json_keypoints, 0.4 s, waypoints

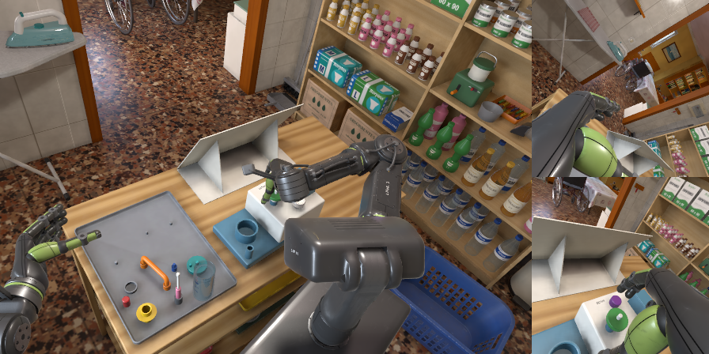R 388 -319 267, 27 -6 -96, 50 -84 20, 82, tips 15 -1 124, 24 95 125, 6 96 125, -10 40 66, -22 40 60. L 483 162 432, 7 -100 0, -97 -7 25, 96, tips 15 12 123, 21 -106 124, 4 -106 125, -13 -107 122, -28 -104 102. Base. Camera -7 330 1060, 38 -60 -71, -75 -65 15
{"right": {"points": [355.3, -311.2, 382.3, 362.6, -276.0, 257.0, 413.5, -361.5, 277.1], "thumb": [14.8, -1.3, 123.9], "index": [24.2, 95.0, 125.3], "middle": [6.1, 95.6, 125.4], "ring": [-9.6, 39.8, 65.7], "little": [-21.7, 39.5, 59.8]}, "left": {"points": [474.4, 281.2, 432.3, 427.2, 157.4, 446.6, 539.2, 165.7, 417.5], "thumb": [15.1, 12.0, 123.1], "index": [21.1, -105.6, 124.2], "middle": [4.0, -106.2, 125.3], "ring": [-12.6, -106.9, 121.5], "little": [-28.1, -104.4, 102.2]}, "base": [0.0, 0.0, 0.000]}

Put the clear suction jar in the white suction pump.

{"right": {"points": [334.1, -188.7, 378.3, 337.6, -144.1, 255.9, 397.7, -224.3, 270.4], "thumb": [14.8, -1.4, 123.9], "index": [24.1, 95.2, 125.3], "middle": [6.0, 95.6, 125.0], "ring": [-9.7, 39.8, 65.8], "little": [-21.5, 39.5, 59.4]}, "left": {"points": [474.2, 282.2, 432.5, 427.0, 158.3, 446.7, 539.0, 166.6, 417.8]}}
